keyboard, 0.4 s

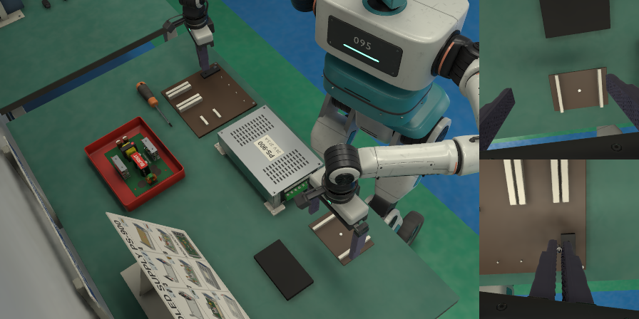R -203 1195 1213, 0 100 0, -39 0 92, 8. L 123 1099 576, 0 100 0, -56 0 83, 128. Base. Camera 1267, -6 81 58, 100 8 0

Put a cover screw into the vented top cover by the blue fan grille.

R> d18 r17 s86 q20 x7
